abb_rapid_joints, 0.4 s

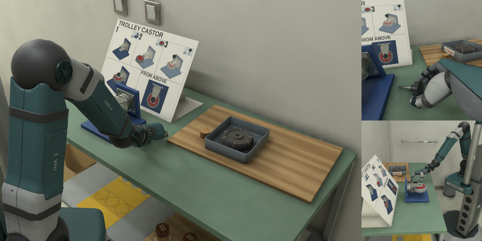R joints -69 11 136 -22 59, 212 495 885, -31 64 -71, 90 43 0, 45, tips 15 17 125, 21 77 126, 5 77 125. Torso joints 487. Base. Camera 357 -485 1550, -3 85 -52, 100 4 1
MoveAbsJ [-68.9,10.6,135.7,-21.8,59.3], vmax, fine, tool0;
g_MoveTo 45.5;
Set_thumb [15.3,16.6,124.7];
Set_index [20.8,76.8,125.6];
Set_middle [4.5,77.3,125.1];
Set_torso [487.1];
Set_base [0.0,0.0,0.0];

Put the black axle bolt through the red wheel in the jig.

g_MoveTo 32.8;
Set_thumb [15.4,22.8,124.7];
Set_index [20.8,68.4,125.6];
Set_middle [4.6,71.2,125.0];
Set_base [-0.1,0.0,0.0];
